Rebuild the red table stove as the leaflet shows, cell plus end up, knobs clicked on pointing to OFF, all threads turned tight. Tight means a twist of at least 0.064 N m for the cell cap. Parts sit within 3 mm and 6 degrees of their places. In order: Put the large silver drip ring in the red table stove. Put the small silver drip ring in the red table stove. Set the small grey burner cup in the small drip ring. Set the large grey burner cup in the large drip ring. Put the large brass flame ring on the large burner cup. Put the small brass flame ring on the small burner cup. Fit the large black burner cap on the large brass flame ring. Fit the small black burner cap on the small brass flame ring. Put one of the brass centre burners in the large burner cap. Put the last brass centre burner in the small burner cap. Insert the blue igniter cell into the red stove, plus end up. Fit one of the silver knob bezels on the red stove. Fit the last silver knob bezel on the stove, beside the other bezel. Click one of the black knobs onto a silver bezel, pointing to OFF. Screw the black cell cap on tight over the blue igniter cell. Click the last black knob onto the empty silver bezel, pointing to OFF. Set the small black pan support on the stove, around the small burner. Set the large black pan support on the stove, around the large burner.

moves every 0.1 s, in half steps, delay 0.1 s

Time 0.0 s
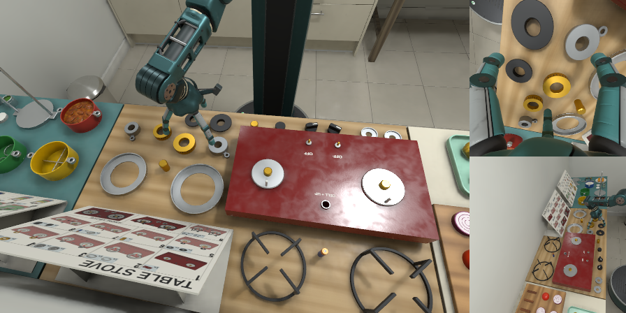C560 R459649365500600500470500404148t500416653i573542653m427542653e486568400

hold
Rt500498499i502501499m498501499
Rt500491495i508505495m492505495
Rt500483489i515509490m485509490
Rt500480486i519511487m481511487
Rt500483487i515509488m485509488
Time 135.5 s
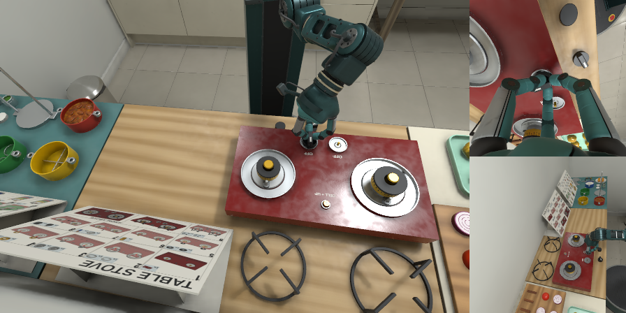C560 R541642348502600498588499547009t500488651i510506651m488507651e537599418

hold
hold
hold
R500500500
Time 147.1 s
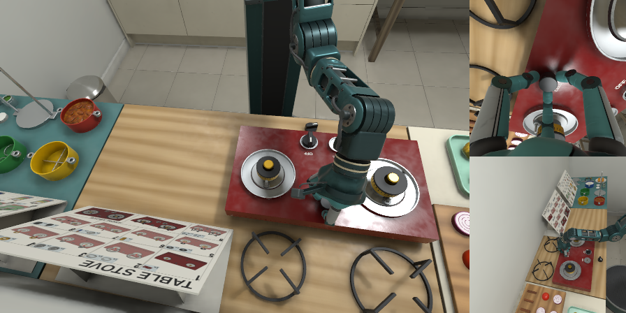C560 R545645300500600500525500597031t500476652i521512653m479512652e540598381

R500502500502566501500t500502498i494497497m505497497
R502502501502594501500t500506497i490494496m509495495
R502500499500604500500t500508497i489494495m511494495
R501498498499606502500t500508497i489494495m510494495
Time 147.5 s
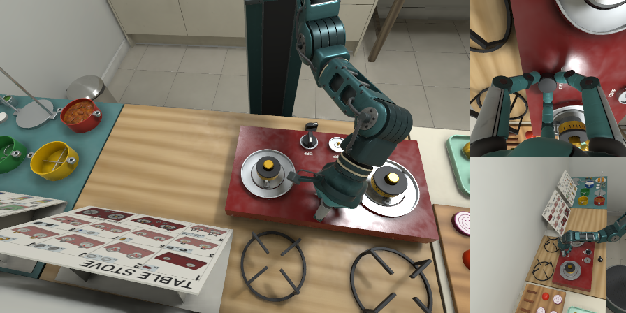C560 R545645300501600500576499565027t500477651i519511651m482511651e544593376

R501498498499604502500t500509496i488493494m511493494
R501498498499596502500
R500498500502586501500
R501498498502576501500t500507497i490494495m509495496
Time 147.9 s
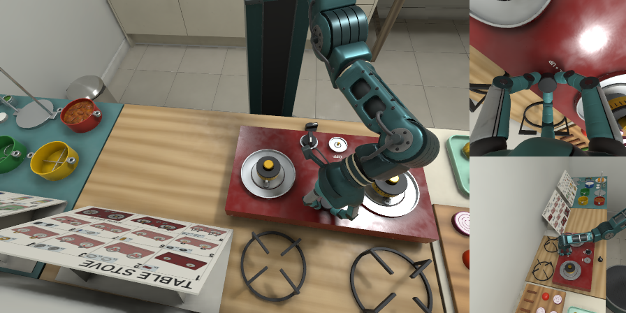C560 R545645300500600499600500500026t500478651i518511651m482510651e548580364

R500498500502550501500t500503499i496497498m504498498
R500496500500522500500t500499500i501500500m499500500
R500496500500508500500t500499500
R500498500t500499500i501501500m499501500
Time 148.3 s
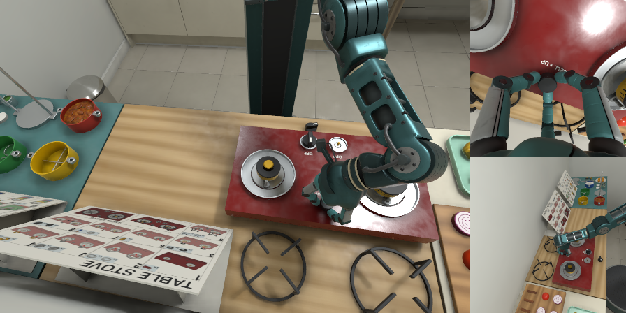C560 R545645300500600500597500476029t500476651i520511651m481511651e549571358

R500500500500478500500
R500500500500450500500
R499500502500436500500
R499500502500422500500
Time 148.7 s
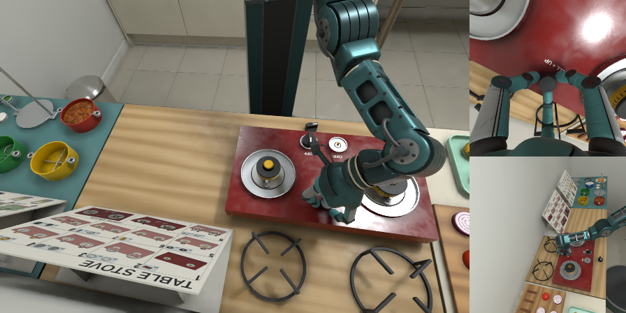C560 R545645300500600500600500505031t500476651i521512652m480511651e548581365

R499502502500406500500
R499502502500396500500
R499500502500394500500
R498500499500394500500
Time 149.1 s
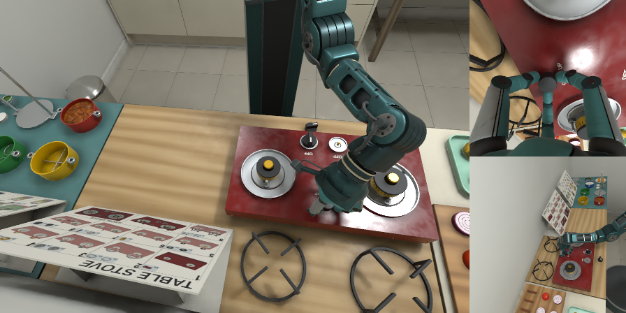C560 R545645300500600500577500564031t500476651i521512652m480511651e545591374

R498500499500396500500t500499501i501501501m498501501
R498500499498428499500m499501501
Rt500504499i494497498m505497499
R499502502500524500500t500509496i487493494m512493495
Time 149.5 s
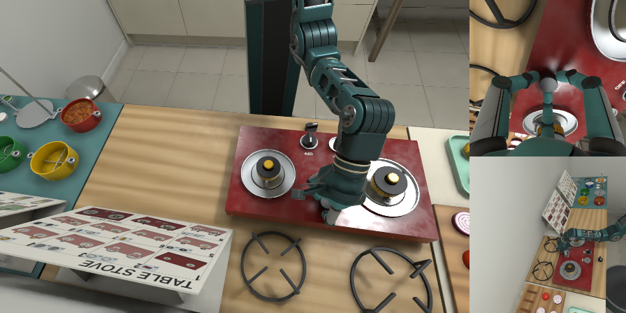C560 R545645300500600500525500597031t500475652i521512652m480512652e540598381

R499502502500572500500t500512495i485491493m514492493
R500500500500596500500
R501500498500602500500t500508497
R502500499500604500500
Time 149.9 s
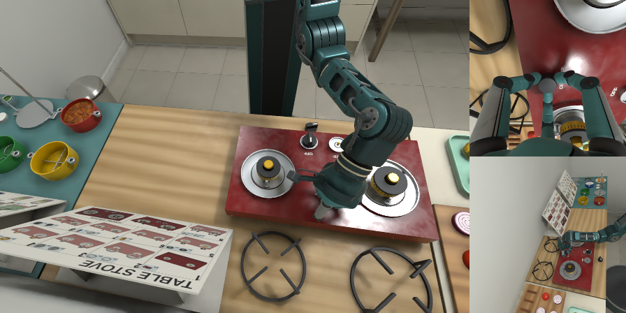C560 R545645300501600500577500564026t500479651i518511651m482511651e544593376

R502498499500604500500
R501498498501596502500
R501498498502584501500
R501498498500574500500t500507498i490494496m510494496
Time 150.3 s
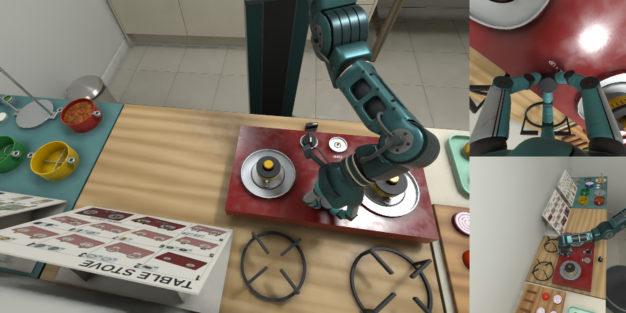C560 R545645300500600500600500505026t500479651i518511651m482510651e548583367

R500498500500550500500t500503499i496498498m504498498
R500498500502522501500t500499500i501500500m499500500
R500498500502506499500
Rt500498500i501501500m499501500
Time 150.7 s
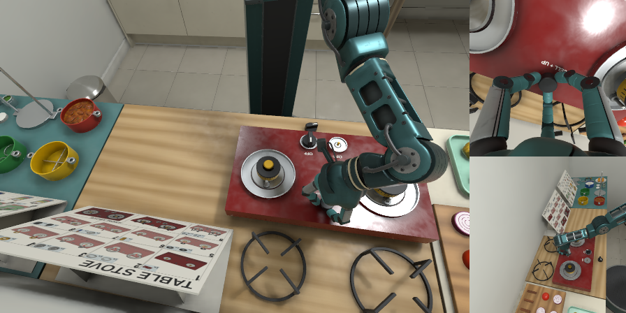C560 R545645300499600500597501475028t500477651i520511651m481511651e549571358

hold
hold
R501500498500470500500t500501500
R501502498500442500500
R501502502500428500500
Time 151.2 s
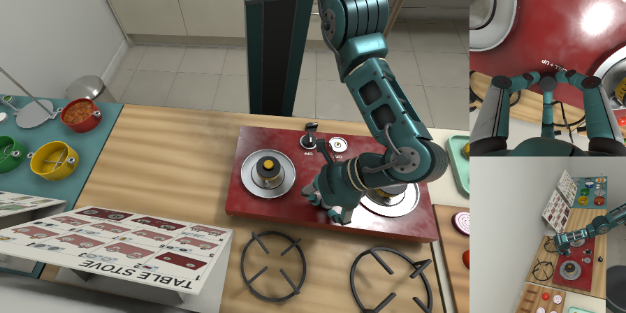C560 R545645300500600500599500489031t500476651i521512652m480512651e548577362

R501500502498414499500t500501499
R499500502498402499500i499499499
R499502502500396500500
R500502500500396500500
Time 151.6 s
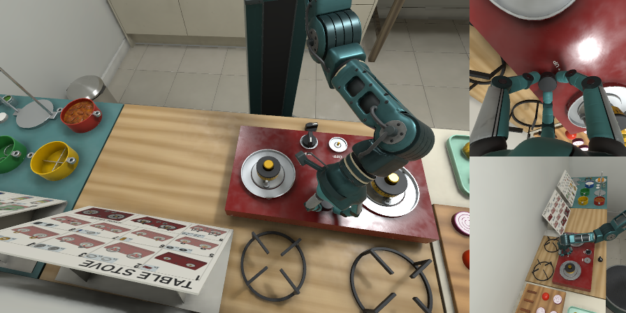C560 R545645300501600500590500545030t500476651i521512651m480512651e546589372

R500500500500394500500
R498500499498402499500t500497501i503502501m500500501
R498500499498440499500t500499501i500500501m501500500
R498500499498488499500t500504499i494496498m507496497
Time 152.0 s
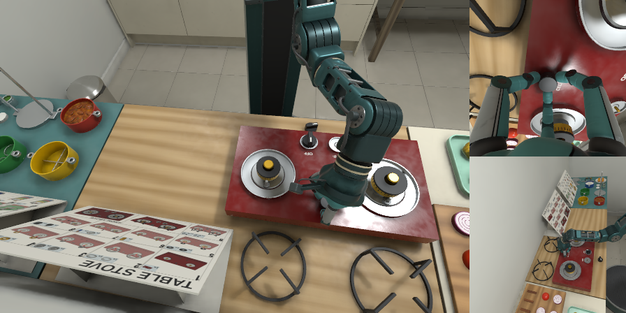C560 R545645300500600500534499594031t500476651i521512651m480512651e541598381

R499502502500540500500t500510497i487492495m512493494
R499502502502580501500t500510496i486492494m513492494
R500500500500598500500t500509497m513492494
R500500500500604500500
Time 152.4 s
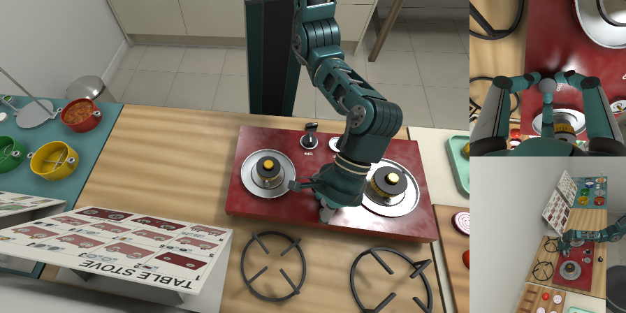C560 R545645300500600500553500585027t500478651i519511651m481511651e542596379

R502500499500604500500
R501500498501602502500
R500500500501592502500
R502500499500580500500
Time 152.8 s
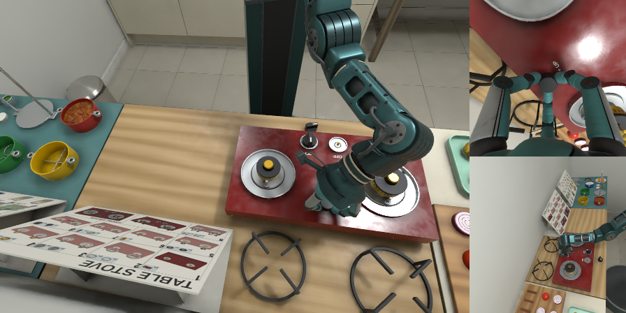C560 R545645300500600500599500516027t500478651i519511651m482511651e548582366

R500500500500566500500t500505498i492495497m508495497
R500500500500538500500t500501499i498499499m502499499
R500500500501516498500t500499500i501500500m499500500
Rt500499500i501501500m499501500
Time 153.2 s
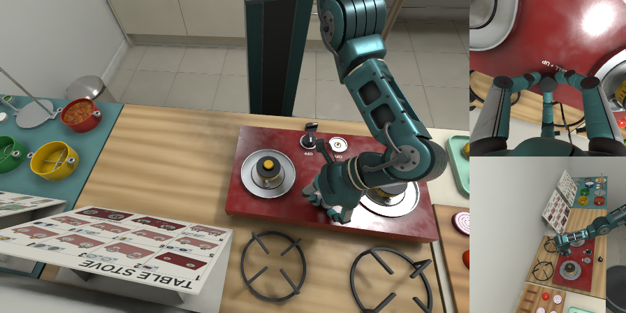C560 R545645300499600500597500477028t500477651i520511651m481511651e549571358

R500500500500494500500t500499500
R502500499500468500500
R502500501500444500500
R499500502500432500500
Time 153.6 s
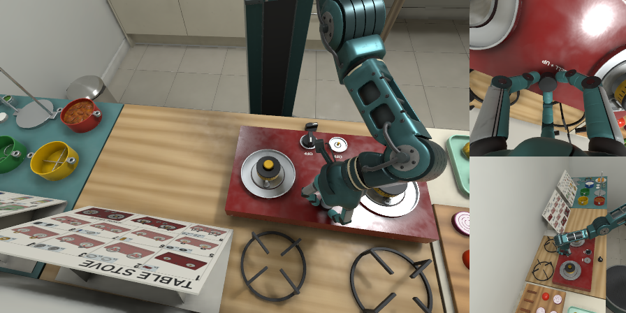C560 R545645300500600500599500485031t500476651i521512652m480512651e548575361

R500500500500418500500
R500500500500404500500m499500500
R500502500500396500500
R498502501498394499500
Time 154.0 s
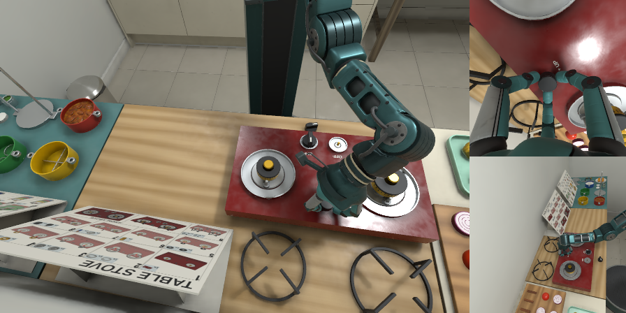C560 R545645300500600501590499544031t500476651i521512652m480512651e546589372

R498500501498396499500
R498500499498404499500t500497501i502501501m500500501
R498500499498440499500t500500501i499499500m501499500
R498500499500486500500t500505498i493496497m507496497
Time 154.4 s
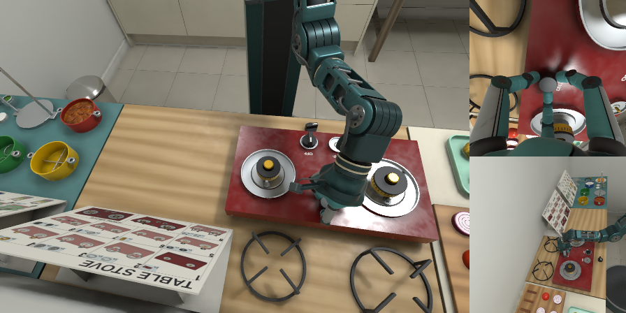C560 R545645300500600500528500596033t500475652i522513652m479512652e540598381

R499502502502540501500t500511496i486492494m513493494
R502500501500580500500t500511496i486492494m514492494
R502500501500600500500t500507497i489494495m511494495
R501500498500604500500t500508497i488493495m512493495
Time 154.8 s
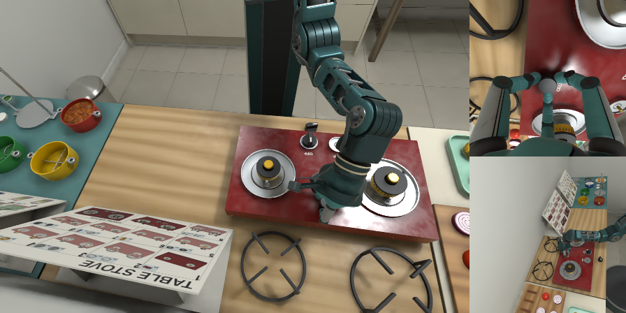C560 R545645300500600500552500585026t500478651i519511651m481511651e542596379

R501500498499606502500m512493494
R501500498501602502500
R501500498502592501500i488493494
R501500498502580501500
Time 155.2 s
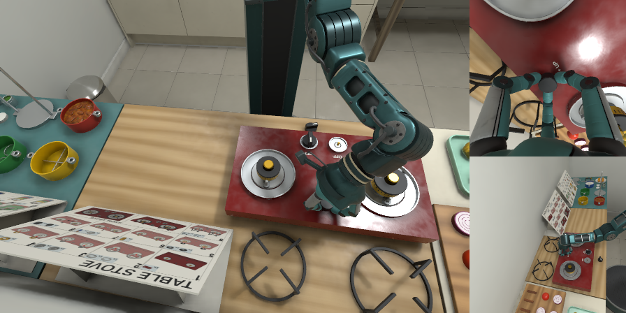C560 R545646300500600499597500525026t500478651i519511651m482511651e547586369

R500500500500566500500t500506498i491495496m508495496
R500498500500540500500t500502499i497499499m502499499
R500498500502518501500t500499500i501500500m499500500
Rt500499500i501501500m499501500
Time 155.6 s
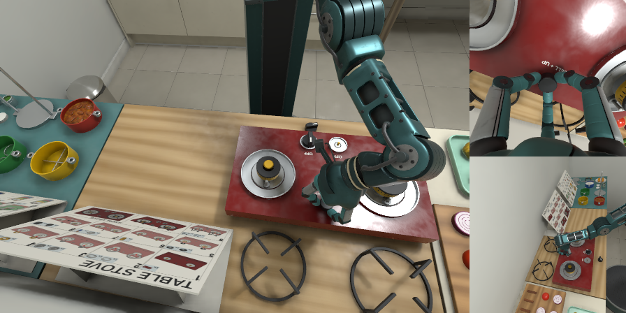C560 R545645300500600500597500477027t500478651i519511651m481511651e549571358

R500500500500496500500t500499500
R500500500500472500500
R500500500500448500500
R499500502500434500500
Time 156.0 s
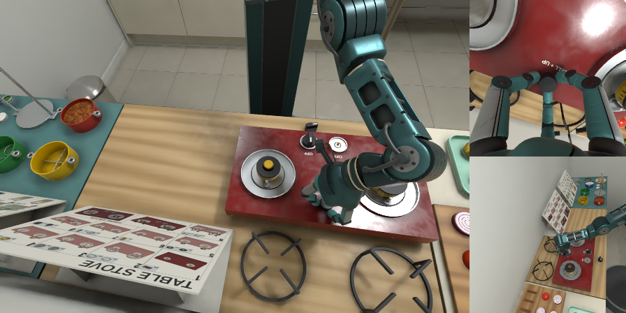C560 R545645300500600500599500490031t500476651i521512652m480511651e548578363

R500500500500418500500
R500502500500404500500
R499502502500396500500
R499500502500394500500
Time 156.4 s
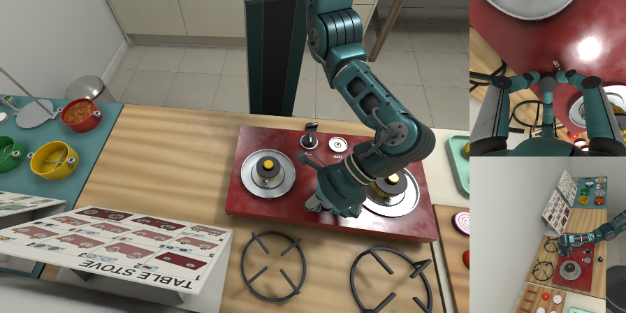C560 R545645300500600500591500543031t500476651i521512652m480512651e546589371

R498500499498394499500
R498500499498400499500t500497501i500500501m499500501
R498500499498436499500t500499500i499500500
Rt500504499i493496498m506497498
